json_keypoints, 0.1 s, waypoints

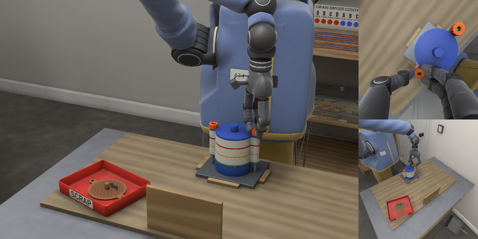R 575 38 170, 1 0 -100, -93 -36 0, 13, tips 0 -19 176, 15 17 178, -15 16 177. Base. Camera 2094 104 874, -90 -17 -41, -18 98 -1
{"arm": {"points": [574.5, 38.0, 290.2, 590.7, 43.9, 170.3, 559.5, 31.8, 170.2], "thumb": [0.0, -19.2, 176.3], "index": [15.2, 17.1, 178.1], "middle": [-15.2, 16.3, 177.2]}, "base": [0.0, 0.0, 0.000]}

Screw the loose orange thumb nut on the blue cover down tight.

{"arm": {"points": [574.8, 36.1, 291.2, 584.9, 31.7, 171.3, 566.2, 39.8, 171.2], "thumb": [0.0, -4.7, 170.9], "index": [15.2, 5.3, 173.6], "middle": [-15.2, 8.6, 174.3]}, "base": [-0.4, 0.1, 0.000]}
